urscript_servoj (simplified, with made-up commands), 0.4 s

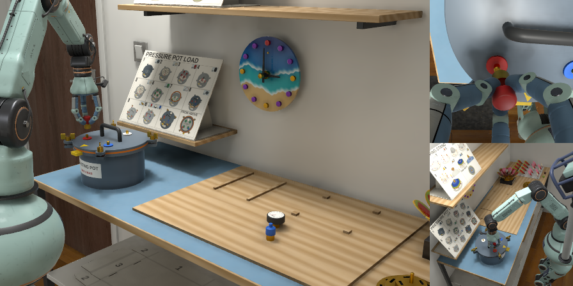R joints -36 30 93 -5 57 154, 424 298 210, -3 -6 -100, -43 -90 6, 7, tips 0 -9 145, 12 6 146, -11 5 146. Torso joints 313. Base. Camera -556 -1195 658, 70 65 -29, 68 -74 0
servoj([-0.6270, 0.5149, 1.6145, -0.0929, 0.9992, 2.6949])
rq_move(242)
set_thumb([0.000, -0.009, 0.145])
set_index([0.012, 0.006, 0.146])
set_middle([-0.011, 0.005, 0.146])
set_torso([0.313])
set_base([0.000, 0.000, 0.0000])

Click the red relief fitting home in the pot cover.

servoj([-0.6317, 0.5312, 1.6100, -0.0850, 0.9846, 2.6958])
rq_move(174)
set_thumb([0.001, 0.023, 0.119])
set_index([-0.030, -0.016, 0.100])
set_middle([0.031, -0.017, 0.101])
